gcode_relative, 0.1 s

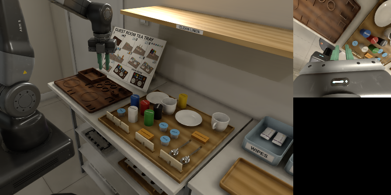R 433 0 1077, 0 0 -100, 59 -81 0, 19. Base. Camera -119 -700 1459, 66 54 -52, 65 -76 4

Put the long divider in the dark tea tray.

G91 G1 X-6.3 Y-13.6 Z-10.5 A-0.1 B-0.2 C4.0 S19.4
